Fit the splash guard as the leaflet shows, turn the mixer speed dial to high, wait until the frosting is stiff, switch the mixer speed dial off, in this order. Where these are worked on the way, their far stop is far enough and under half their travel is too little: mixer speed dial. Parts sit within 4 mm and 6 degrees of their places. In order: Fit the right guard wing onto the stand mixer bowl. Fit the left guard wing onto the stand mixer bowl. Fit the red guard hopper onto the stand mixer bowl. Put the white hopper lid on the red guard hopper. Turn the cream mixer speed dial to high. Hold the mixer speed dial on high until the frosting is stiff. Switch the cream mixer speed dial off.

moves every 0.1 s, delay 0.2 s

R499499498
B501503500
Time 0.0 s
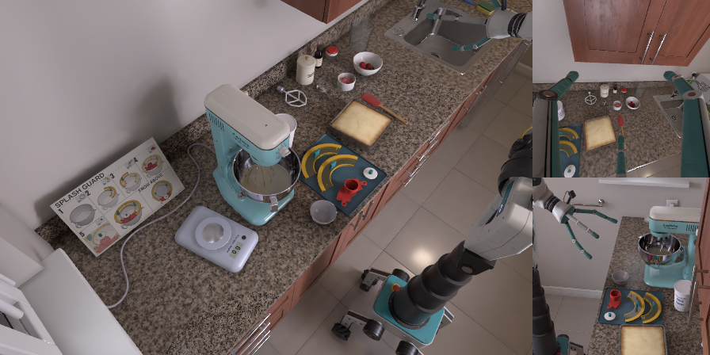C556 R642671509460543581591529530175t500404700i583548700m417548700e750672472

B505510500
B510521500
B515532500
B519542500
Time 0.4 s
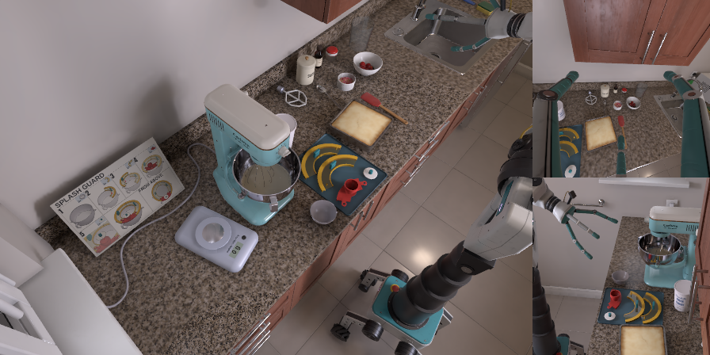C556 R641672509459543581591530530175t500404700i583548700m417548700e748672471

B523549500
B526554500
B528558501
B529560501
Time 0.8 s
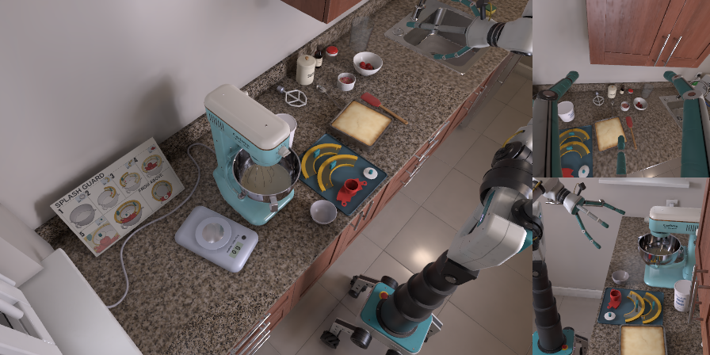C556 R619671496460543581591529530175t500404700i583548700m417548700e726669457

R502499502 B529560500
B529558500
B527555500
B524550500
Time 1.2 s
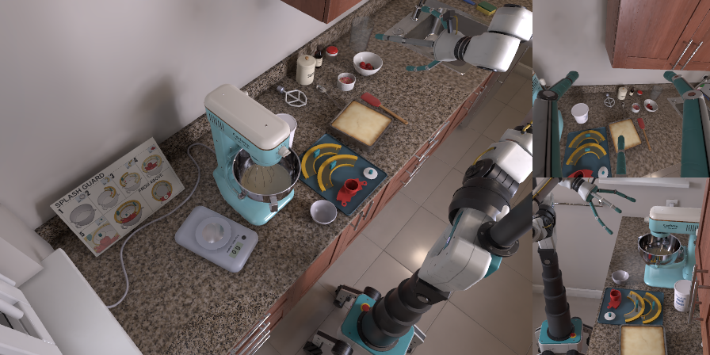C556 R596671484460543581591529530175t500404700i583548700m417548700e708670448

B520543501
B516534501
B512524500
B507513500
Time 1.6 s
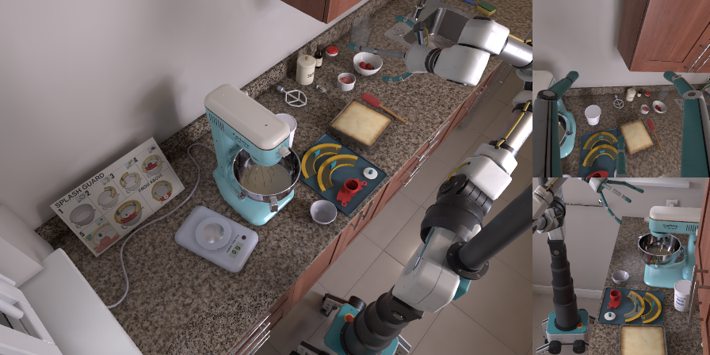C556 R576671472459543581591529530175t500404700i583548700m417548700e688673438

hold
hold
hold
hold
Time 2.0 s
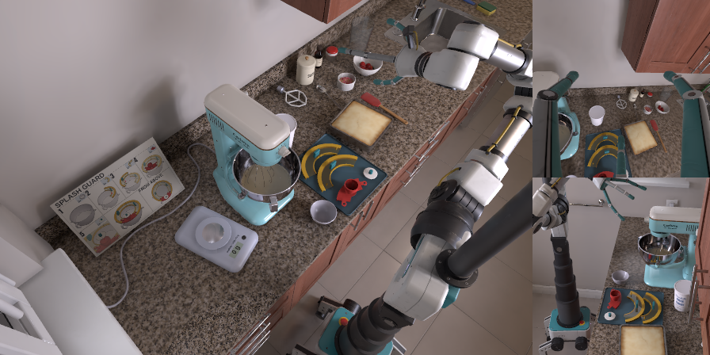C556 R572671471460543581591529530175t500404700i583548700m417548700e681674435

hold
hold
hold
hold
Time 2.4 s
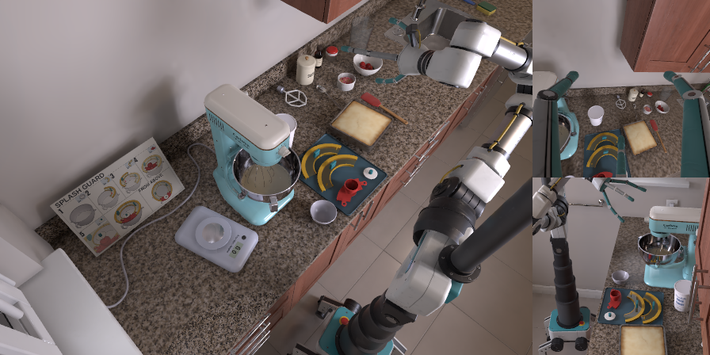C556 R573672471459543581591529530175t500404700i583548700m417548700e681672434

hold
hold
R502509501498498499500t500502500i498499500m502499500
R505520504496497498500t500508500i493496500m507496500
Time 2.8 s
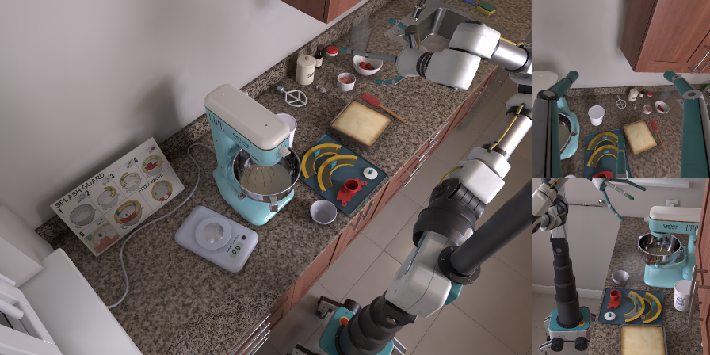C556 R573672471459543581591529530175t500404700i583548700m417548700e681672434

R509536509492494496500t500512500i490494500m510494500
R512548513489492495500t500511500i490494500m510495500
R512557515487490493500t500511500i491495500m509495500
R510562516486489492500t500511500i490495500m509495500
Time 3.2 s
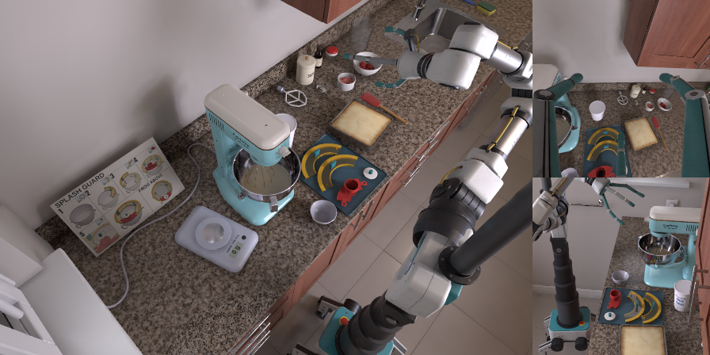C556 R574679472457548577590529532159t500414700i574543700m426543700e681679438

R507565515485488492500t500511500i491495500m509494500e448619544
R505566515484488491500t500511500i491494500m509494500e443614532
R504568516483488491500t500511500i491494500m509494500e459596512
R504568516482488490500t500511500i490494500m510495500e476579499
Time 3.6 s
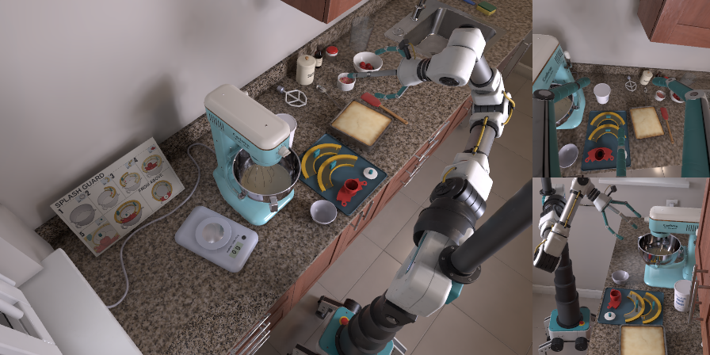C556 R578703478452564559587528541128t500430700i561535700m439535700e668721456

R502568516482487490500t500511500i490495500m510495500e488561491
R499567517482487490500t500511500i490495500m510495500e493549489
R494565517481487490500t500511500i490494500m510494500
R490563517481487490500t500512500i490494500m510494500
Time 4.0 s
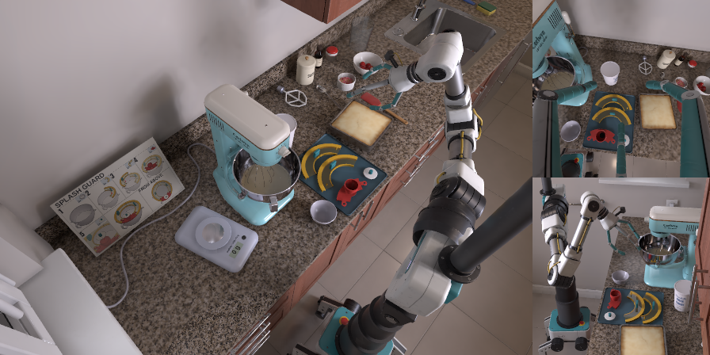C556 R578727482452579537583528548100t500445700i549528700m451529700e662743455

R486562515481486490500t500512500i490494500m510494500
R483561515482486491500t500512500i490494500m510494500e492511499
R479562515482486491500t500512500i489494500m510494500
R476562514482486491500t500512500i489494500m511494500
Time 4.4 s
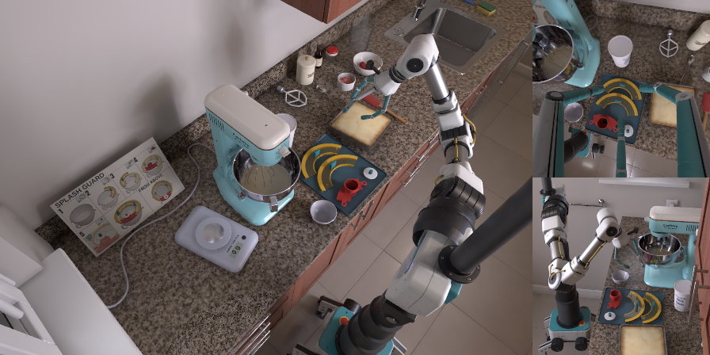C556 R575746486457589515579530554074t500458700i538522700m462522700e661748453

R472563514482486491500t500513500i489494500m511494500e471504509
R469563513482486491500t500506500i490494500m511494500e458509511
R465563512482486492500t500505500i495497500m505497500e445513511
R462563511482486492500t500503499i497498499m502498499
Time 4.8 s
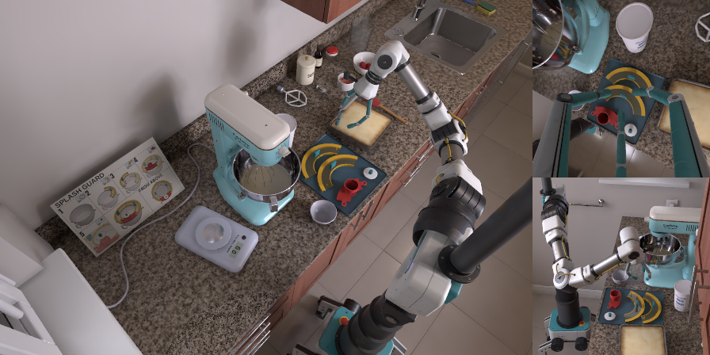C556 R567769490467593486572535560040t500475700i523513700m477514700e651750456

R463562510483487492500t500510498i491495497m509494497
R465561508485487492500t500501500i499499500m501499500e436499508
R472558506488490493500t500498501
R480553505491492495500t500495501
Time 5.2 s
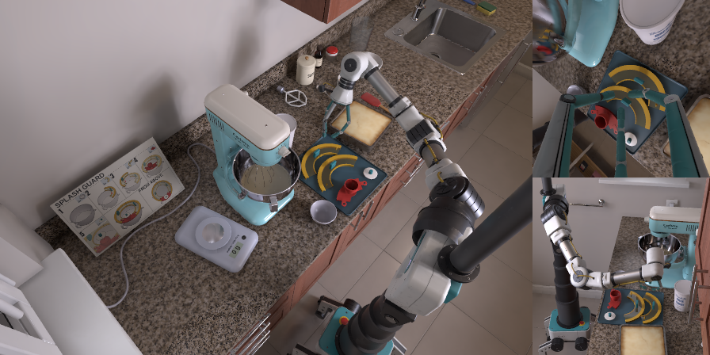C556 R556790492480590462566541563024t500482698i516509698m484509698e631753459

R488546504494495496500
R494538502497496498500e477496500
R497525501499498499500e487495501
R500513500
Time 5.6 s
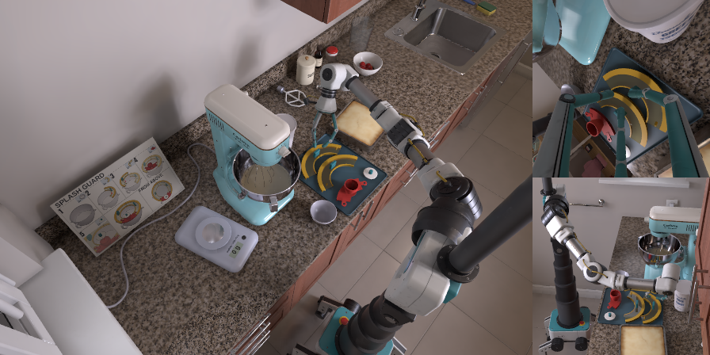C556 R551806494488587451563544563033t500477700i519511700m480511700e617752460

hold
hold
hold
hold
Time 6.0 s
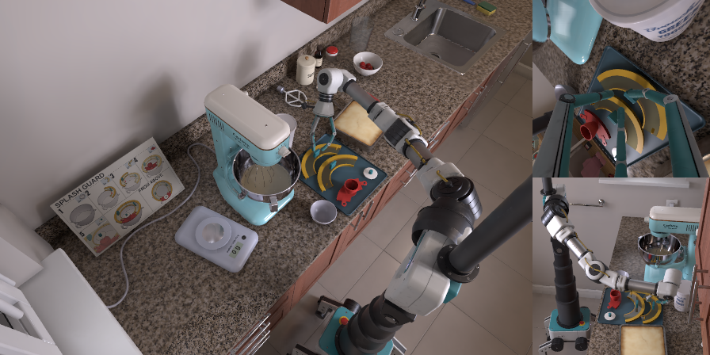C556 R551810494489587451563544564033t500477700i519511700m480511700e617752460

R500498498
hold
R500497496
R500496495
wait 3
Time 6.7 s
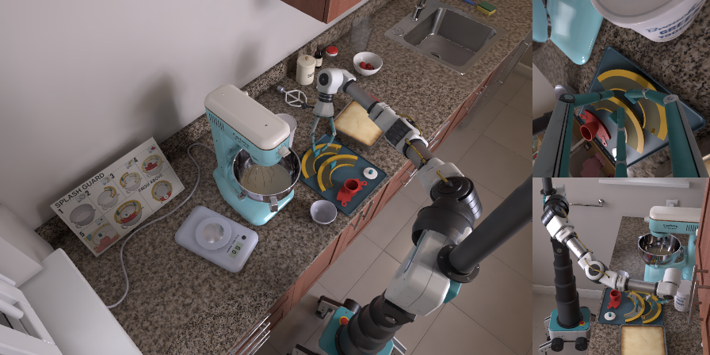C556 R551810494489587452563544564033t500477700i519511700m480511700e618752460

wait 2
Re500491504
Re502486506
Re504481508
Re504481507
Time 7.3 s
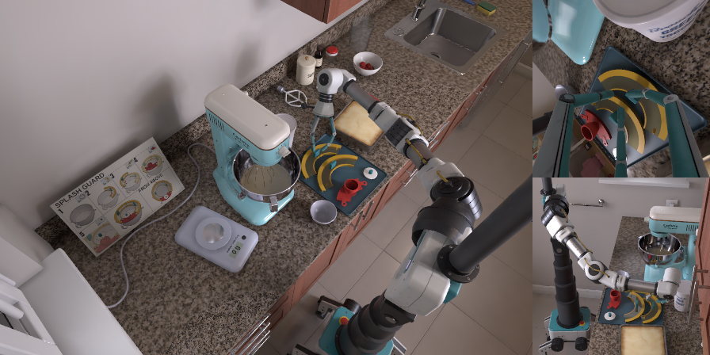C556 R551810493489587452563544564033t500477700i519511700m480511700e618750461

Re504480507
Re503481506
Re502481506
Re500483505
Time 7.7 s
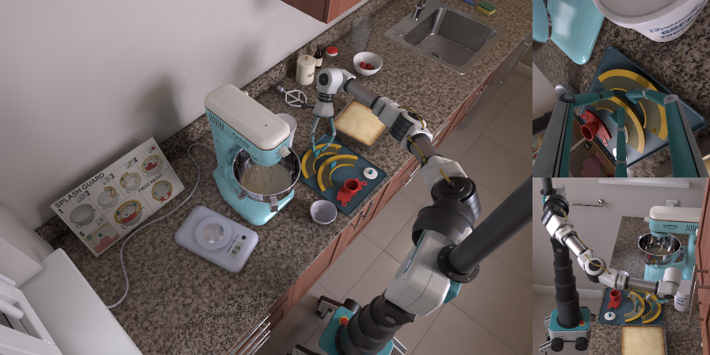C556 R551810493489587452563544564033t500477700i519511700m480511700e620746462

Re500482505
R500498498e499483504
Re498483504
Re497483504
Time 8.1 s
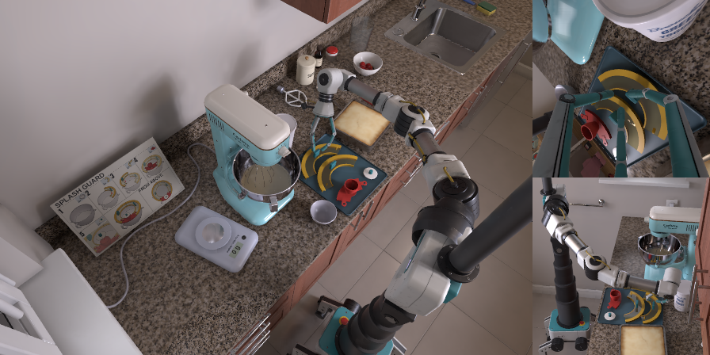C556 R551810493489587452563544564033t500477700i519511700m480511700e622740464

Re497483503
Re496484503
Re495484503
Re494484503
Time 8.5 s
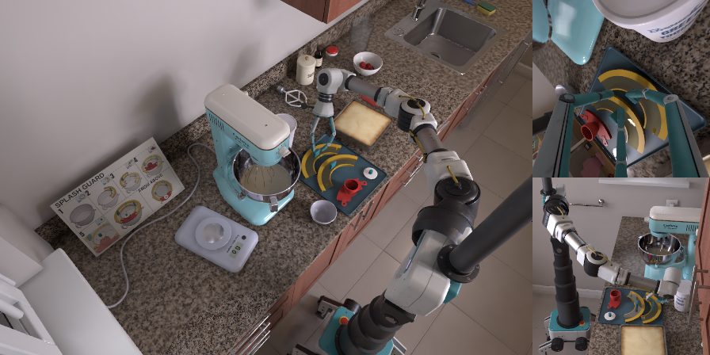C556 R550810493489587452563544564033t500477700i519511700m480511700e622732466

Re493484503
Re494483502
Re492484502
hold
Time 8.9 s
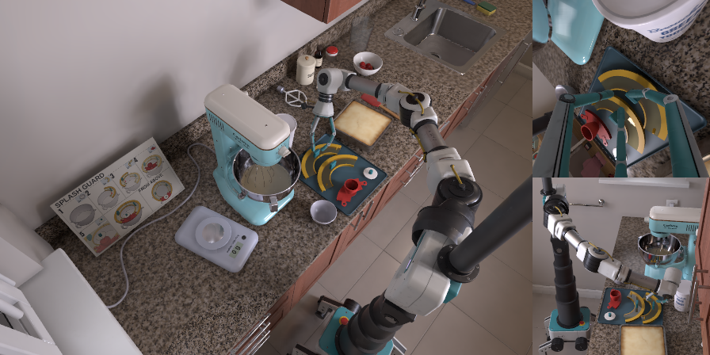C556 R551810494489587451563544564033t500477700i519511700m480511700e622728466

hold
hold
R501499498
hold
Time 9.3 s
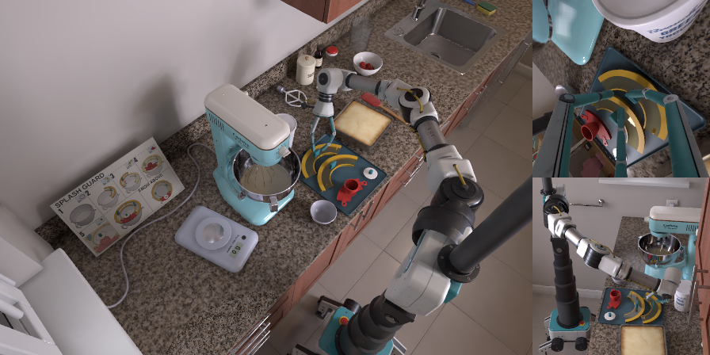C556 R551810494489587452563544564033t500477700i519511700m480511700e621723467

hold
R501506499t500501500i499500500m501500500e492503500
R502514500t500505499i493496498m507496498
R502519500t500502500i498499500m502499500
R501521499t500503499i497498499m503498499
R501520499t500506498i493496498m507496498
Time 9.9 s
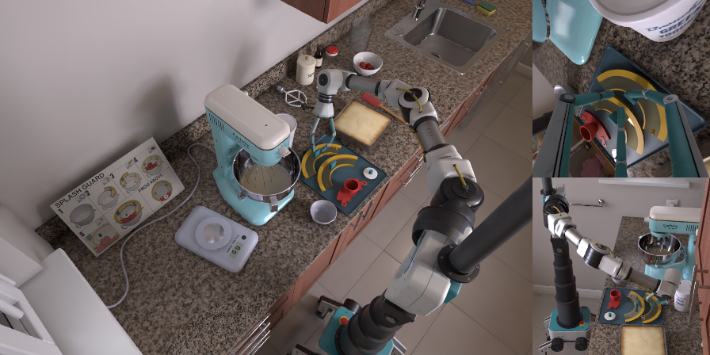C556 R551811494489587451563544564029t500479699i518510699m482510699e620723467

R501518498t500500501i501501501m499500501
R501512498
Ri505503502m496503502
hold
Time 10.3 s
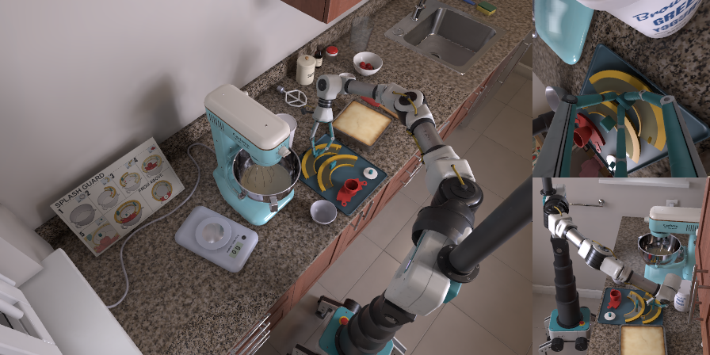C556 R551819494489587451563544564020t500482699i513508699m486508699e618727466

Rt500504500i497498500m503499500
Rt500507500i495497500m505497500
hold
Rt500506500i495497500m505497500
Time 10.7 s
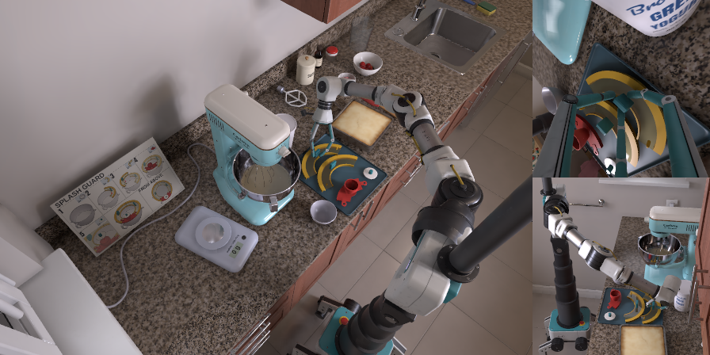C556 R551820494488587452563544564025t500481700i516509700m484509700e618727466

Rt500507500i495497500m505497500
Rt500503499i498499499m502499499
Rt500506497i493496497m507496497
Rt500509495i488493494m512493494
R500498498t500508497
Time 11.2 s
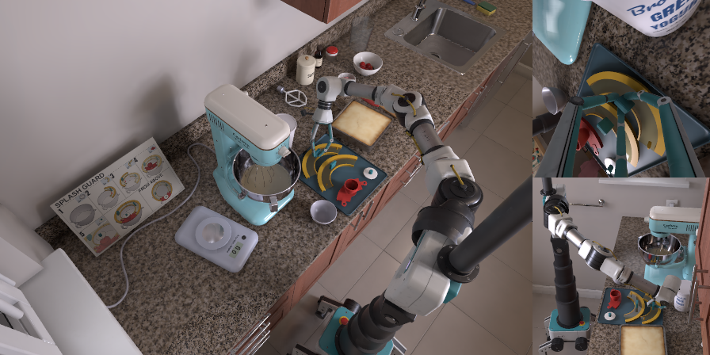C556 R551820494488587452563544564012t500489701i511507700m488506701e618727466

R500495498i489494496m512494496
R500490498m511495496
R500485498
R501481498i489495496
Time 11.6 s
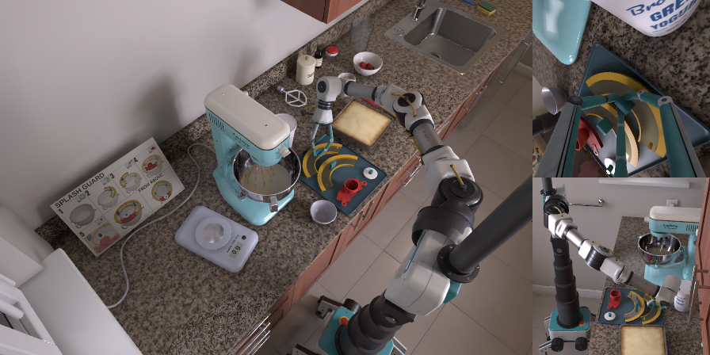C556 R551820494488587452563544564010t500490699i510506699m489505699e618727466

R501474498
R501469498
R501467497
R500471497
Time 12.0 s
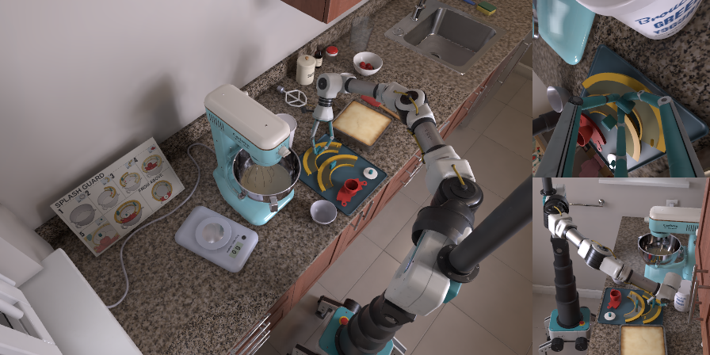C556 R551815494488587452563544564009t500491699i511506699m490506699e620725467

R501480498500500499500
Rt500505498i488496496m512495496
hold
R500497498
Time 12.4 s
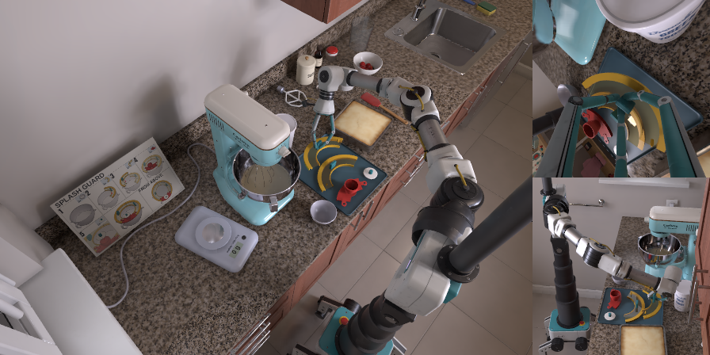C556 R551806494488587452563544564009t500491699i511506699m490506699e622721467

hold
hold
R501488497501506500500
R501476497502511499500
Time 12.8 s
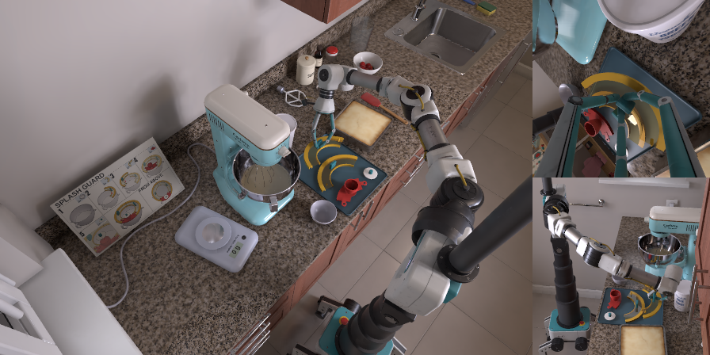C556 R551805494489587452563544564009t500491698i510506699m490506699e622720467

R503463497503518499500
R503456496503521498500
R503452496503524498500i487496495m513495495
R503451496503525497500e534481495
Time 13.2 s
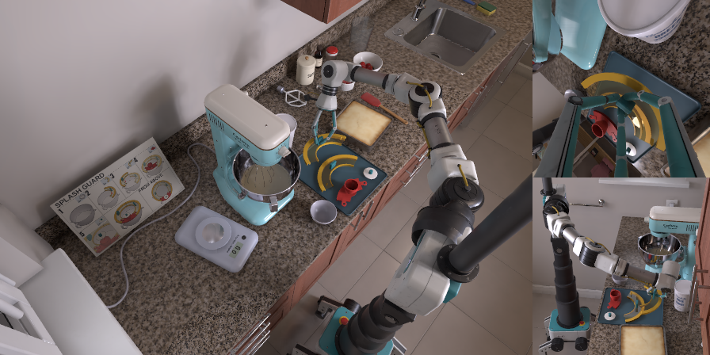C556 R551798494484588455571542556009t500491698i510506699m490506699e627717467

R502451496503525498500e531483495
R501451495503525498500t500504499i488497496m512495496e528483494
R498452494502525498500e525489494
R495454492501525498500e521490494
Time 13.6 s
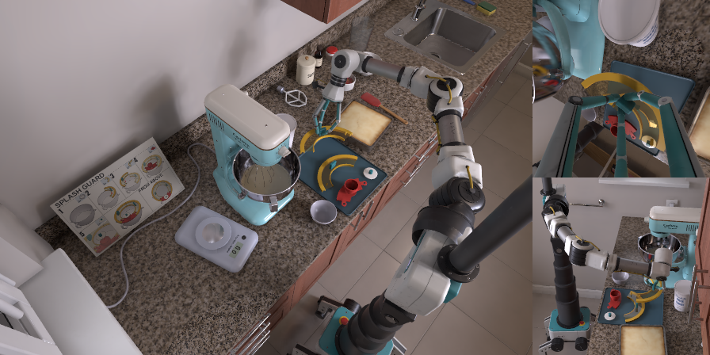C556 R551781494474590466587537533009t500491698i510506699m490506699e642710465

R491457490500525498500
R486460488499525499500
R480464485497525500500
R475469482496524501500
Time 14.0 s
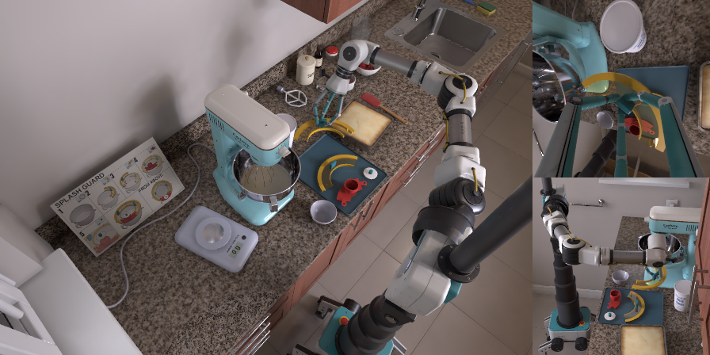C556 R548767493467591475593536508010t500491699i510507699m490506699e648706463

R469474478494524503500t500503499i487496496m513495495
R463478475493523504500
R458482472492523505500
R456486470491522505500m513496495
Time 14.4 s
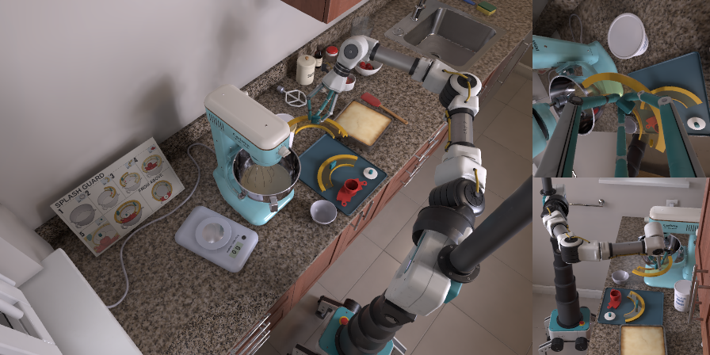C556 R538759487459589480591537480010t500491699i510507699m490506699e648704463

R458490470492519505500i487497495
R463493471493515505500e489496502
R468497473495511504500e489496502
R472500475496508503500e489497502
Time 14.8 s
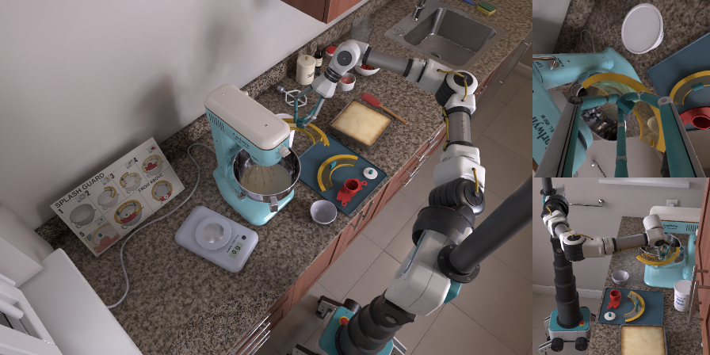C556 R525755480451586483583539460010t500491699i510507699m490506699e645703464

R475503476496505503500e488498502
R477504476
R479505477498501502500
R481504478499500502500
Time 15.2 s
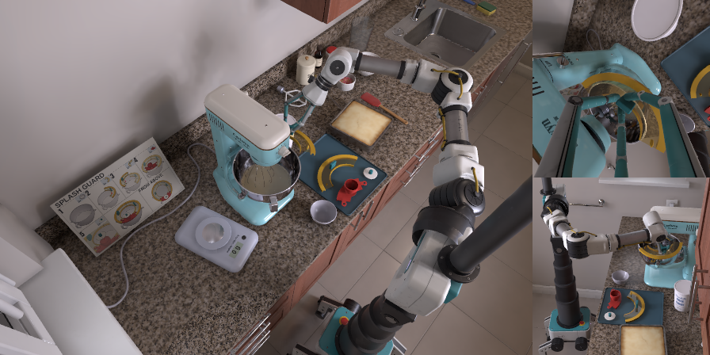C556 R515756472447583483578539450010t500491699i510507699m490506699e641702464

R487504484
hold
hold
hold
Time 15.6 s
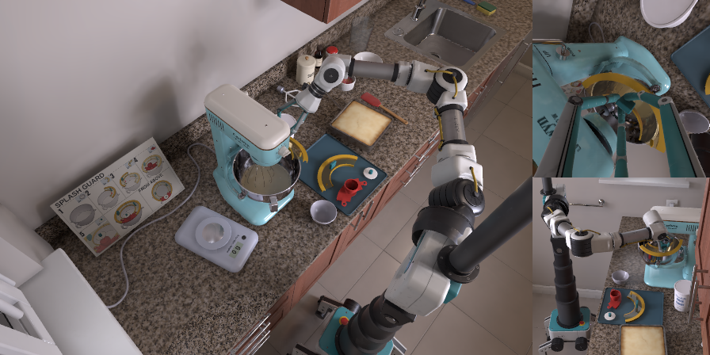C556 R509757466446582482577540450010t500491699i510507699m490506699e637701465

hold
R496501494501501501500
R493503490501502502500
R491506489502502502500
R493508490
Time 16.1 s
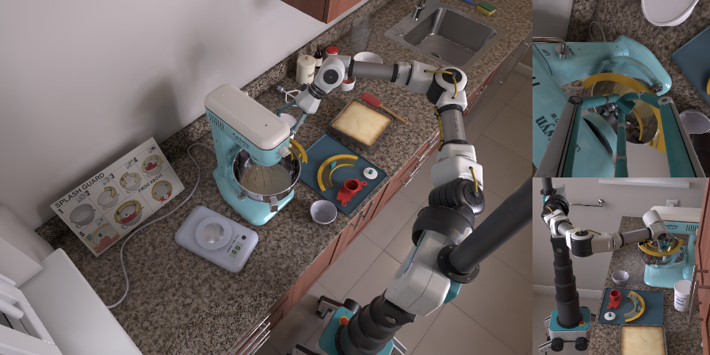C556 R509758466445582483576541449010t500491699i510507699m490506699e636701465

R495510493
R497510495
R498509496
R498508496
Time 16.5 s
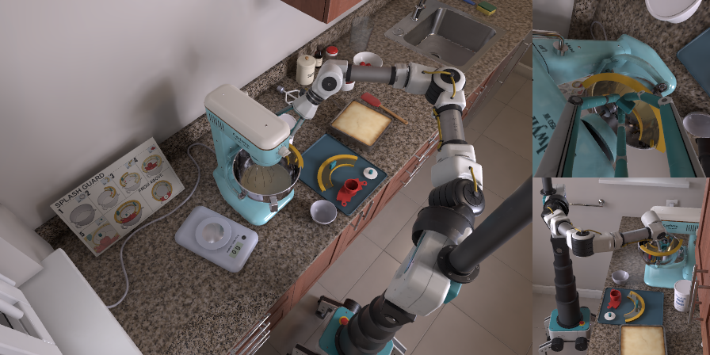C556 R506761463444581484575542449010t500491699i510507699m490506699e635702465

R498508495
R498508495
hold
R499503497
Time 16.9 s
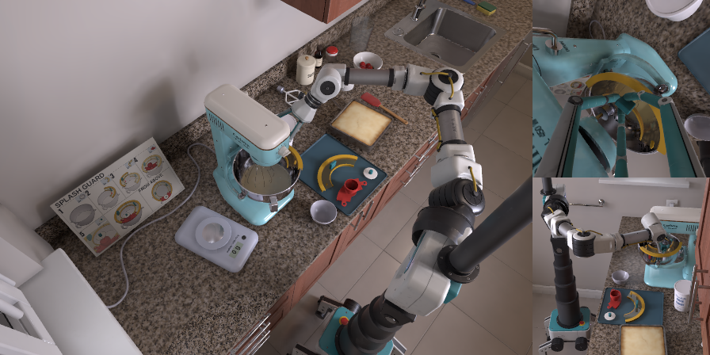C556 R505764463444581485575542449010t500490699i510506699m489507699e635703465

hold
hold
hold
Rt500502500i494499499m508498498
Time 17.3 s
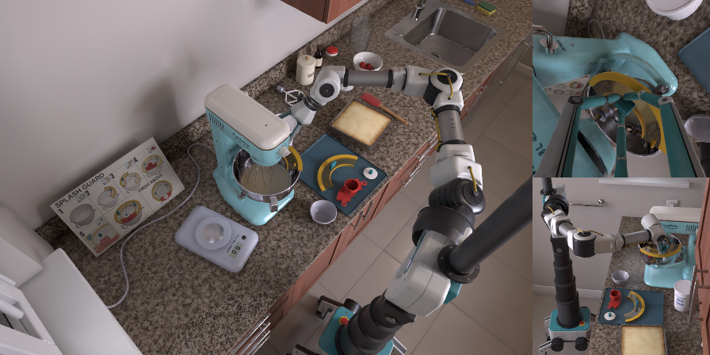C556 R505765462444581485575542449011t500490699i510505698m488507700e634703465

Rt500499500i500500501m501500500
Ri501501500m499500500
Rt500498500i502501500m499501500
Rt500498500i502502500m498501500
